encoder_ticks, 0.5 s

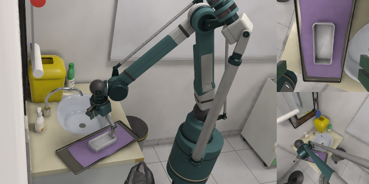R joints -37 19 139 -8 103 146, 516 319 165, -9 -24 -97, 94 -33 -1, 164. Torso joints 189. Camera -75 1513 1338, 28 -78 -56, -88 -44 17
1623,2261,3634,1956,3216,3704,164,189

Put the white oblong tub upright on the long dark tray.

done
